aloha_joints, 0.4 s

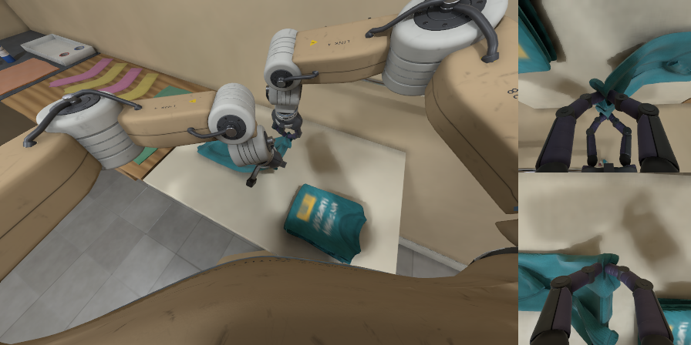R joints 102 0 -116 71 -75 -2 -75, 511 -164 936, 30 -21 -93, -57 -82 0, 1, tips 0 -10 144, 0 7 144. L joints 82 -10 -88 86 -73 -37 53, 407 -94 936, 44 -31 -84, 57 82 0, 1, tips 0 11 144, 0 -7 144. Torso joints 525. Base. Head -7 57. Camera 88 -12 1380, 53 -6 -84, -12 -99 0
[1.436, -0.168, -1.541, 1.505, -1.279, -0.640, 0.931, 0.01, 0.000, 0.011, 0.144, 0.000, -0.007, 0.144, 1.779, 0.007, -2.022, 1.240, -1.307, -0.042, -1.303, 0.01, 0.000, -0.010, 0.144, 0.000, 0.007, 0.144, 0.525, 0.000, 0.000, 0.000, -0.122, 1.002]

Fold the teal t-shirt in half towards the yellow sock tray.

[1.436, -0.159, -1.540, 1.507, -1.274, -0.637, 0.924, 0.00, 0.000, -0.011, 0.132, 0.000, 0.022, 0.125, 1.777, -0.004, -2.025, 1.221, -1.306, -0.035, -1.311, 0.00, 0.000, 0.012, 0.132, 0.000, -0.023, 0.125, 0.525, 0.042, 0.060, -0.003, -0.122, 1.002]
